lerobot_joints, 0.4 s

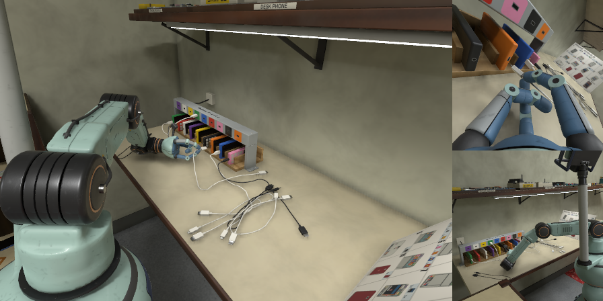R joints -59 80 55 98 -104 47, 461 372 52, 69 -73 -2, -72 -69 6, 12, tips 0 29 102, 6 -3 142, -5 -3 141. Torso joints 287. Base. Camera -15 -441 536, 54 70 -46, 80 -60 1
{"j1.pos": -58.8, "j2.pos": 79.9, "j3.pos": 54.6, "j4.pos": 98.2, "j5.pos": -103.7, "j6.pos": 46.5, "grip.pos": 8, "thumb_x.pos": 0.0, "thumb_y.pos": 28.8, "thumb_z.pos": 102.0, "index_x.pos": 6.2, "index_y.pos": -3.1, "index_z.pos": 141.9, "middle_x.pos": -5.4, "middle_y.pos": -3.3, "middle_z.pos": 141.0, "t1.pos": 287.3, "forward.pos": 0.0, "left.pos": 0.0, "turn_left.pos": 0.0}

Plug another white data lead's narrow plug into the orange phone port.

{"j1.pos": -58.7, "j2.pos": 76.7, "j3.pos": 56.6, "j4.pos": 102.6, "j5.pos": -100.0, "j6.pos": 52.4, "grip.pos": 11, "thumb_x.pos": 0.0, "thumb_y.pos": 28.7, "thumb_z.pos": 102.1, "index_x.pos": -6.9, "index_y.pos": -4.6, "index_z.pos": 134.5, "middle_x.pos": 7.6, "middle_y.pos": -4.8, "middle_z.pos": 133.3, "t1.pos": 287.3, "forward.pos": -0.1, "left.pos": 0.2, "turn_left.pos": 0.0}
